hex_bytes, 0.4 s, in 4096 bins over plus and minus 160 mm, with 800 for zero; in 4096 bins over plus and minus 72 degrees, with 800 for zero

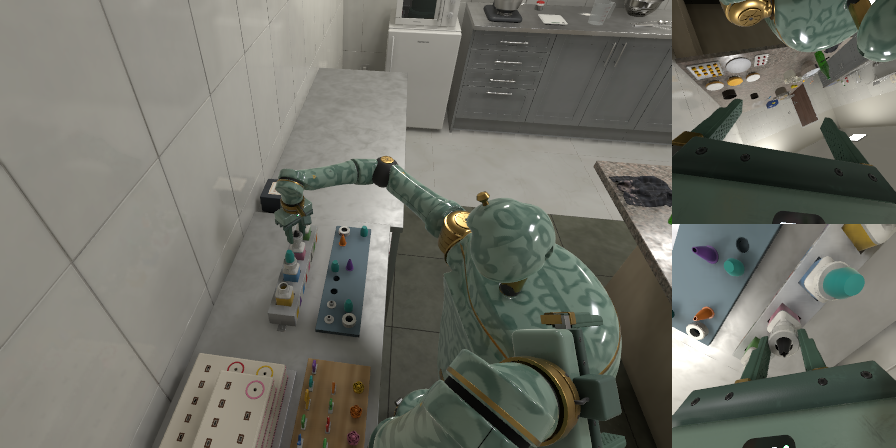R -125 882 868, 0 100 0, -72 0 -70, 38. L 281 410 188, 81 48 34, -4 -54 84, 110. Base. Camera 1846, 0 69 72, 100 0 0

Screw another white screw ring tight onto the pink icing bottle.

7FB8018C2800800800B3B800800800800800800000800800800
